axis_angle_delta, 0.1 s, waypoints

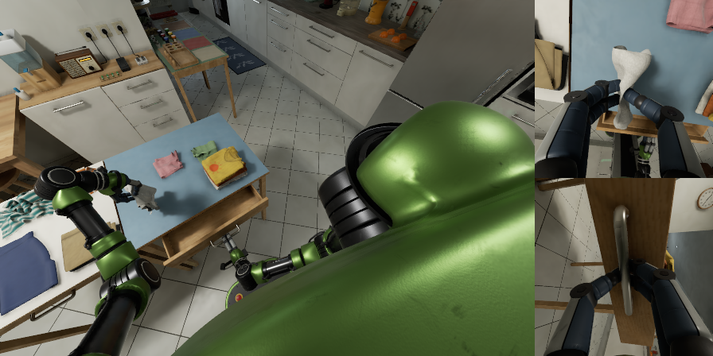R 378 -1 737, 99 0 -14, 14 0 99, 0, tips 0 -2 143, 12 2 145, -12 2 145. L 659 213 980, 15 -2 -99, 12 -99 3, 0, tips 0 8 142, 12 -9 145, -12 -10 145. Base. Camera 90 -39 1620, 43 -31 -85, -58 -82 0

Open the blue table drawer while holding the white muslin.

right position: -0.3 0.0 0.1; rotation: -0.81 0.50 0.31 0.1; thumb: 0.0 1.9 -1.2; index: 0.0 -1.5 -0.8; middle: 0.0 -1.5 -0.8
left position: 0.0 0.0 0.0; rotation: -0.27 0.96 -0.03 0.4; gripper: 0.0; thumb: 0.0 -0.5 -0.2; index: 0.0 0.4 -0.2; middle: 0.0 0.6 -0.2
base: 0.0 0.0 0.0
